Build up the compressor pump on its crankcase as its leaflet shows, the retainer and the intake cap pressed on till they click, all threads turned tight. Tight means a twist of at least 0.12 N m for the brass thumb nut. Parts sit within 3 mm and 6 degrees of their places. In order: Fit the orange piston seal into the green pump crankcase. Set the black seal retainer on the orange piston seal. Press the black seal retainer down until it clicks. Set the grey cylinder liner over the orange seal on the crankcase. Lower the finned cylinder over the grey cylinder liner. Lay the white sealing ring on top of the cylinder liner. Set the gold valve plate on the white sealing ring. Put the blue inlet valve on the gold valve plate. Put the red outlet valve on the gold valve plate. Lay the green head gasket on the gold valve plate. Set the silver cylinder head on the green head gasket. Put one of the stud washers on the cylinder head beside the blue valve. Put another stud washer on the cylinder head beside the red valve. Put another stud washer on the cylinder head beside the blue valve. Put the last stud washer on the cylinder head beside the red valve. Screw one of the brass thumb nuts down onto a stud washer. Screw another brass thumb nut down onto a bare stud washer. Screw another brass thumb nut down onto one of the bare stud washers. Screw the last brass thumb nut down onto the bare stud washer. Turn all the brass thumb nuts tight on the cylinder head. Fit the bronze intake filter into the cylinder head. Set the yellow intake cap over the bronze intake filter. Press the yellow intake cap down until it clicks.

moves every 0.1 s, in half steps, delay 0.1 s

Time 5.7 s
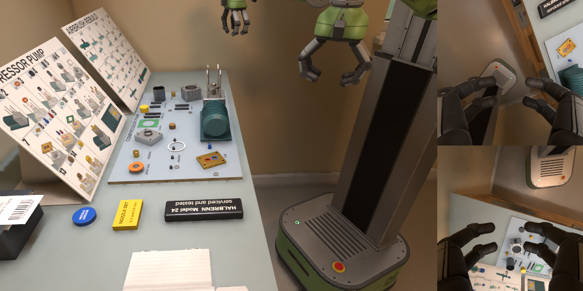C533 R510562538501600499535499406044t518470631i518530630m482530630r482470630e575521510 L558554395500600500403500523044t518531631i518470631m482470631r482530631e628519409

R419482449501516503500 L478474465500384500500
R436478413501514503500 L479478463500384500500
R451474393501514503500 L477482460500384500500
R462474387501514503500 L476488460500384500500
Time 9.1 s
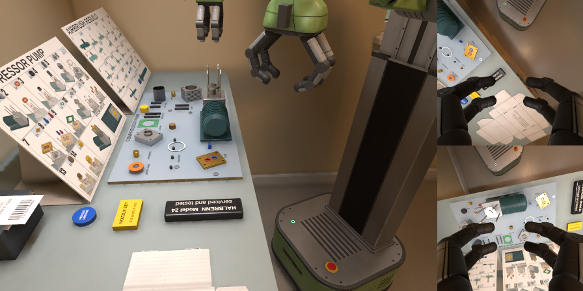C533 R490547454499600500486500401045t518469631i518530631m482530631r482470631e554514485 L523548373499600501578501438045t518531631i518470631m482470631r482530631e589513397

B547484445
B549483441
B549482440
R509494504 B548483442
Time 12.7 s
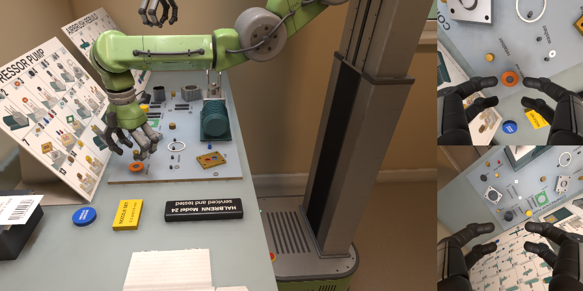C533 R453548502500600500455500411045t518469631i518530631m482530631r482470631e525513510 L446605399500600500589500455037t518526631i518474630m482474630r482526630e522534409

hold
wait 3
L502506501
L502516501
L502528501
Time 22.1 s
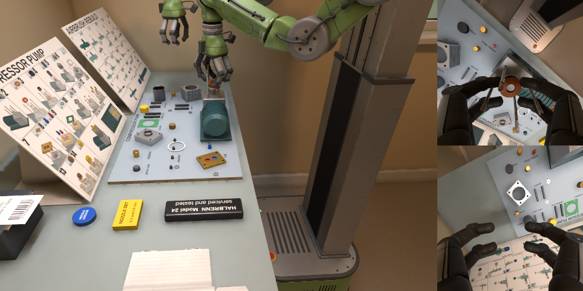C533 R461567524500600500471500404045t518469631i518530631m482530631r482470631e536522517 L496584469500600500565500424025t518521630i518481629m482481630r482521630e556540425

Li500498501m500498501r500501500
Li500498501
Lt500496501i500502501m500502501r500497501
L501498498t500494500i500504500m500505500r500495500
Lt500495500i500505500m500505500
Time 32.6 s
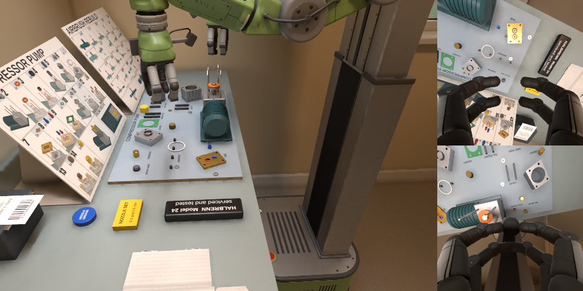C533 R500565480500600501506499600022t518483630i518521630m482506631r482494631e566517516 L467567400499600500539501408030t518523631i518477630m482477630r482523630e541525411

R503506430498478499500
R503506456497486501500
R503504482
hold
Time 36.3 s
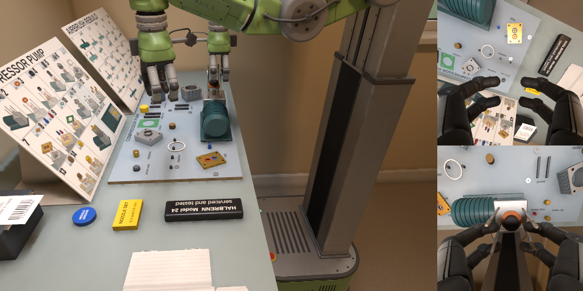C533 R500581468500600500495500600034t518478631i518528630m482522631r482478631e562527513 L467567400500600500539501408030t518523631i518477630m482477630r482523630e541525411

R504500502t500505500i500495500m500495500r500505500
Ri500495500m500495500r500505500
Ri500495500m500495500r500505500
Rt500501500i500495500m500495500r500505500
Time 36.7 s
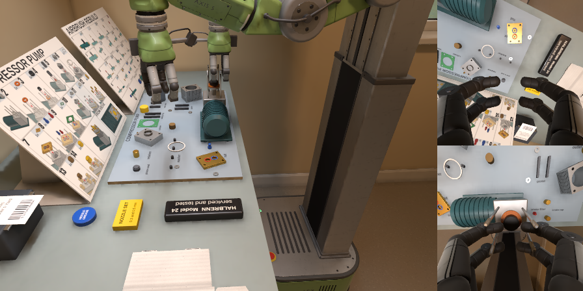C533 R500581468500600500495500600024t518483631i518523630m482515631r482485631e562527513 L467567400499600500539501408030t518523631i518477630m482477630r482523630e541525411

Rt500502500i500495500m500495500r500505500
Rt500503500i500495500m500495500r500505500
Rt500504500i500495500m500495500r500505500
Rt500504500i500495500m500495500r500505500
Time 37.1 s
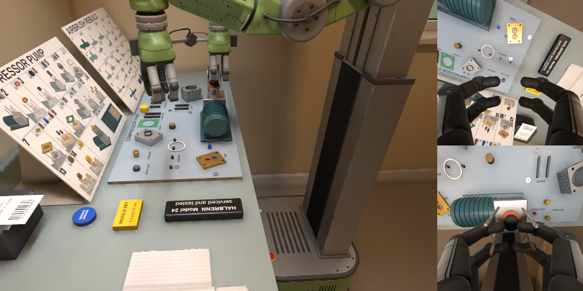C533 R500581468500600500495500600015t518486631i518517630m482510631r482490631e562527513 L467567400500600500539501408030t518523631i518477630m482477630r482523630e541525411

Rt500504500i500495500m500495500r500505500
Rt500504500i500495500m500496500r500504500
Rt500504500i500495500
Rt500504500i500495500
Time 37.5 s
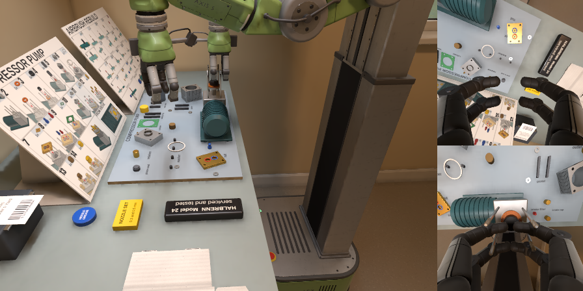C533 R500581468500600500495500600004t518491631i518511630m482507632r482493632e562527513 L467567400499600500539501408030t518523631i518477630m482477630r482523630e541525411

Rt500505500i500495500
Ri500495500
Rt500500499i500499499m500497498r500503498
R501498503t500502498i500496498m500494497r500506497
hold
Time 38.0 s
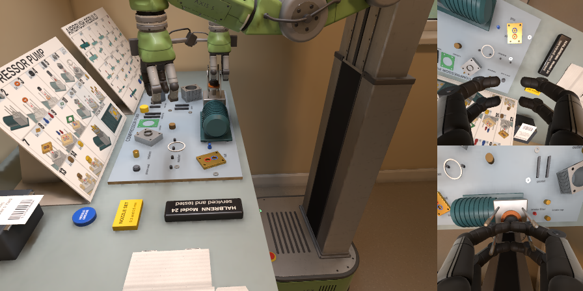C533 R500581468500600500495500600000t518494631i518508631m482506632r482494632e562527513 L467567400499600500539501408030t518523631i518477630m482477630r482523630e541525411

hold
R504502502
R504508502m500495497r500505497
R504514502
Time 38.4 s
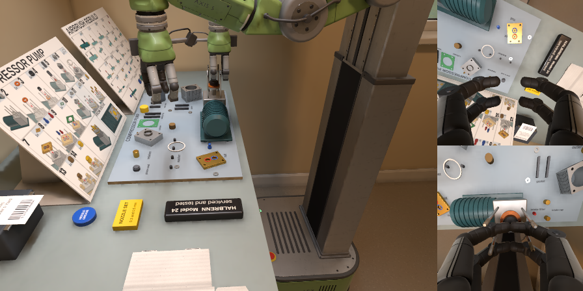C533 R501582469500600500495500600000t518494630i518507630m482506631r482494631e563528514 L467567400499600500539501408030t518523631i518477630m482477630r482523630e541525411

R502514501m500496497r500504497
R502514501i500498498
R502516501t500506497i500491495m500489493r500511493
R503520503t500510493i500484490m500482487r500518487
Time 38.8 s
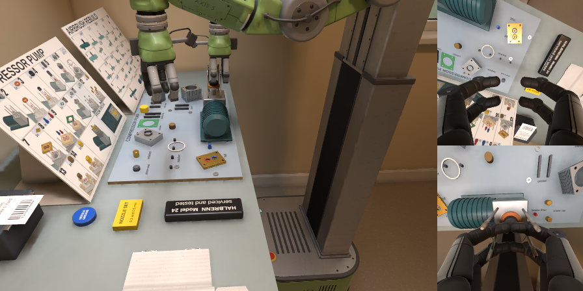C533 R500584468499600500495500600000t518495629i518507628m482506631r482494631e563529514 L468567400499600500539501408030t518523631i518477630m482477630r482523630e541525411

R503520503t500511493i500482489m500479485r500521485
R503522503
hold
hold
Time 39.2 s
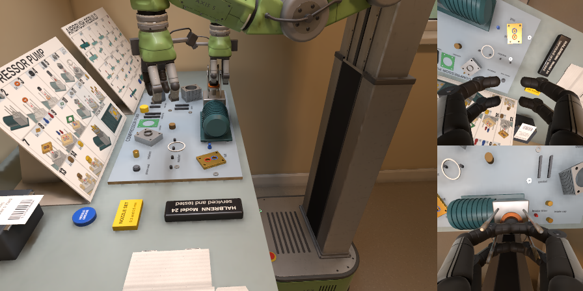C533 R500584468498600500495500600000t518496627i518507627m482506631r482494631e563529514 L468567400499600500539501408030t518523631i518477630m482477630r482523630e541525411

hold
R502506505t500510495
R502486505t500502499i500491496m500489491r500511491
R503458503t500487502i500509501m500509498r500491498
R502428501t500476503i500522502m500523500r500477500
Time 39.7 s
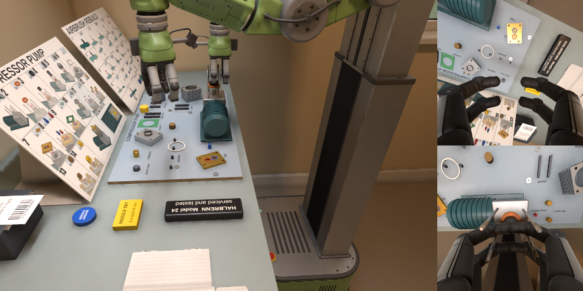C533 R500583469500600500495500600000t518495629i518506628m482506630r482494630e563527514 L467567400500600500539501408030t518523631i518477630m482477630r482523630e541525411

R501416503t500477503i500524502m500524501r500476501e489468491
R492420510501504498500i500517502e483476489
R459444531501512498500e470486483
R423472555500518500500t500498500e456492482
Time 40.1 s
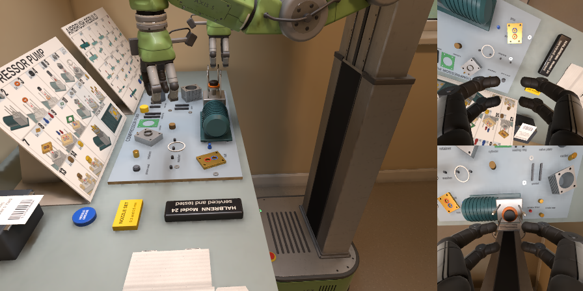C533 R499566470500600500497500600041t518471632i518528630m482528631r482472631e559522512 L468567400499600500539501408030t518523631i518477630m482477630r482523630e541525411

R404502569500522500500e446498484
R400522573502524501500t500500499
R403542572502526501500
R408554570501526503500
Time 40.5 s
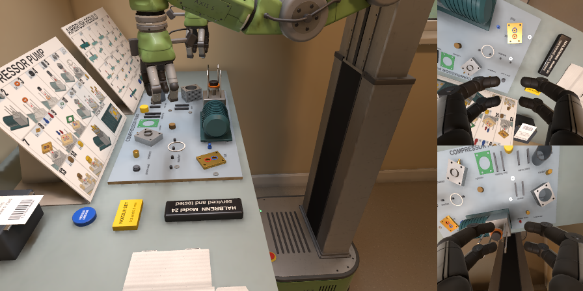C533 R479568484501600500513500599044t518470631i518529631m482530630r482470630e547523509 L467567400500600500539501408030t518523631i518477630m482477630r482523630e541525411

R412562567501524503500
R410562565501524503500
R410564565501526503500
R410564565501524503500
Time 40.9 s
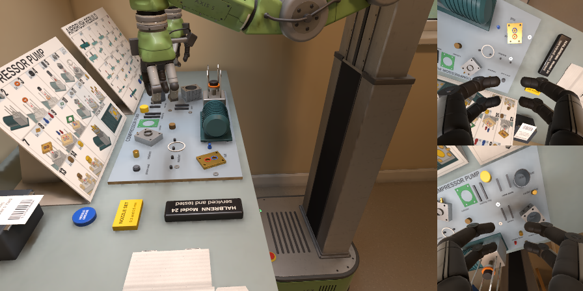C533 R459580498502600500531499595044t518470631i518529631m482530630r482470630e532527510 L468567400499600500539501408030t518523631i518477630m482477630r482523630e541525411

R420568558500522504500
R434568549500518504500
R463558528500512504500
R486542512
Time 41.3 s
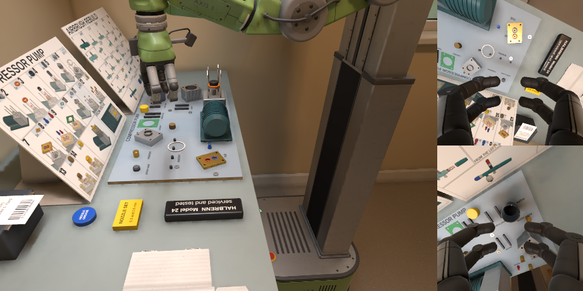C533 R444594509502600500544499590044t518470631i518529631m482530630r482470630e520528513 L467567400499600500539501408030t518523631i518477630m482477630r482523630e542525411

R500524500
hold
hold
R503500499
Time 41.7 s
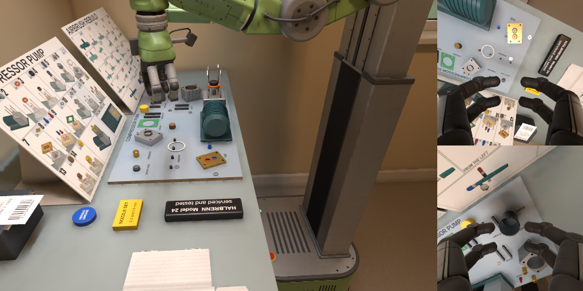C533 R443598509500600500545500589044t518470631i518529631m482530630r482470630e520529513 L468567400499600500539501408030t518523631i518477630m482477630r482523630e542525411

R502500501500500500500
hold
hold
hold
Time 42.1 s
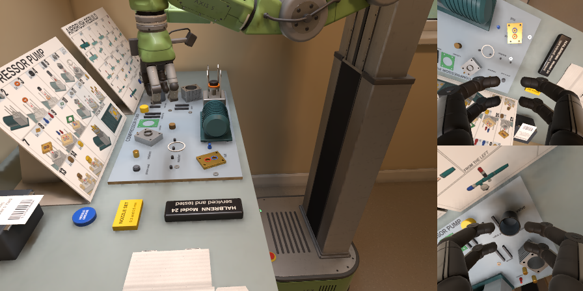C533 R443599509500600500545500589044t518470631i518529631m482530630r482470630e520529513 L467567400500600500539501408030t518523631i518477630m482477630r482523630e541525411

R503506499
R500516500
R500528500
R500532500
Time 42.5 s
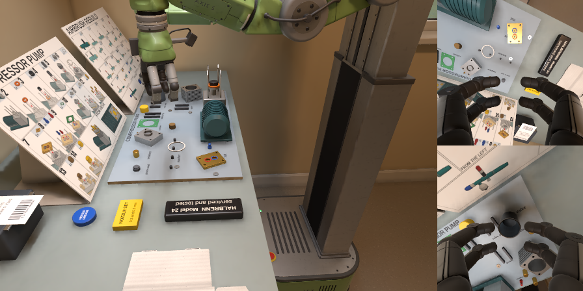C533 R442602509500600500545500589044t518470631i518529631m482530630r482470630e519530513 L467567400499600500539501408030t518523631i518477630m482477630r482523630e542525411

R502536501
R500532500
R502524501
R502516501
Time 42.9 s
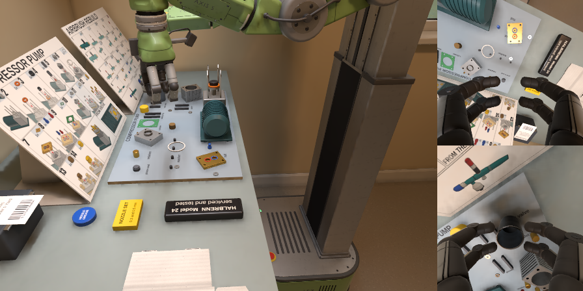C533 R442609509500600500545500589044t518470631i518529631m482530630r482470630e518531512 L467567400500600500539501408030t518523631i518477630m482477630r482523630e542525411

hold
hold
hold
hold
Rt500506500i500495500m500495500r500505500
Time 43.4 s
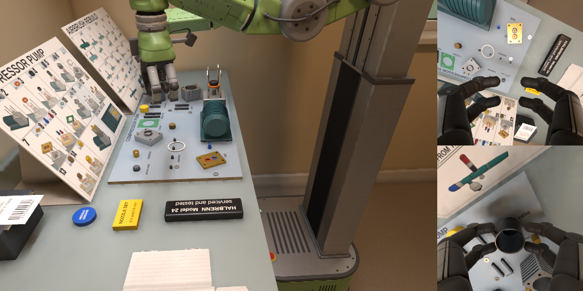C533 R442610509500600500545500589044t518470631i518529631m482530630r482470630e518531513 L467567400499600500539501408030t518523631i518477630m482477630r482523630e542525411

hold
Ri500495500m500495500r500505500
Rt500503500i500495500m500495500r500505500
Ri500495500m500495500r500505500
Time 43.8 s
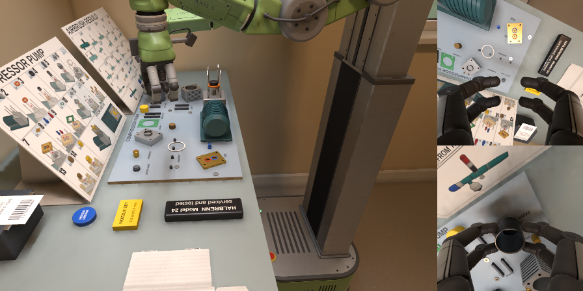C533 R442610509500600500545500589032t518476631i518524631m482525630r482475630e518531513 L467567400500600500539501408030t518523631i518477630m482477630r482523630e542525411

Rt500502500i500495500m500495500r500505500
Rt500503500i500500499m500501500r500499500
Rt500499499i500497499m500498499r500503499
Rt500502498i500492497m500492497r500508497
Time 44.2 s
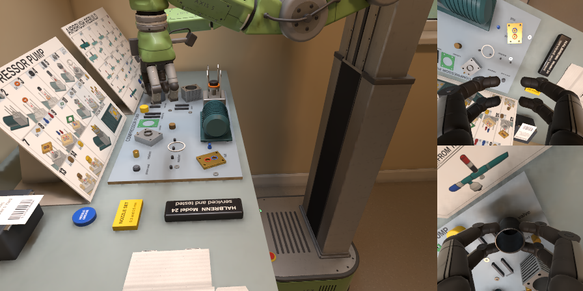C533 R442610509500600500545500589029t518477631i518522631m482523631r482477631e518531513 L467567400499600500539501408030t518523631i518477630m482477630r482523630e542525411

Rt500504497i500490495m500489495r500511495
Ri500491496m500491496
hold
Ri500491496m500491496
hold
Ri500490496m500490496
R503490499t500505498r500512495
R503478499
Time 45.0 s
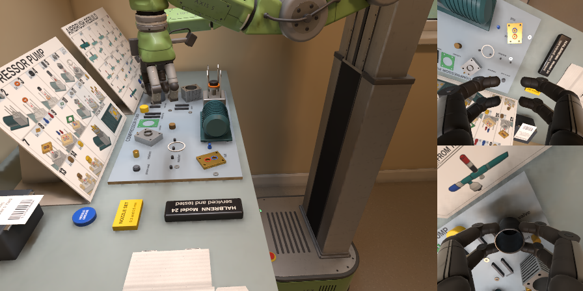C533 R442609509500600500545500589028t518477630i518521630m482522630r482477631e518531512 L467567400500600500539501408030t518523631i518477630m482477630r482523630e542525411

R509454493i500489495m500489495
R524428484500502500500r500513494
R537406472500504500500t500506497i500488495r500514494
R549398464500504500500t500507497i500487494m500487494r500515493
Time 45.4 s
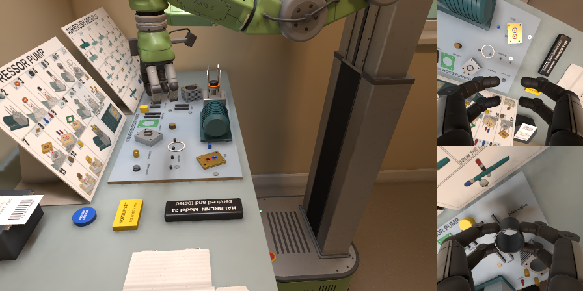C533 R446596506499600500546500589028t518477630i518521630m482522630r482477631e524530512 L467567400500600500539501408030t518523631i518477630m482477630r482523630e542525411

R556396458501504498500
R560396455501506498500
R560398454499506497500
R563402453499506497500
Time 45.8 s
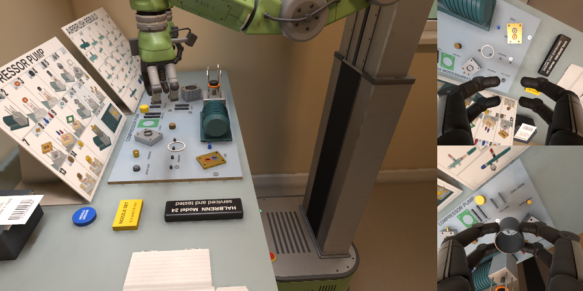C533 R458575497499600500549501587028t519477630i518521630m482522630r482477631e534526510 L467567400500600500539501408030t518523631i518477630m482477630r482523630e541525411

R570414447
R582430439502506496500
R594452431500506496500
R598472426499506497500
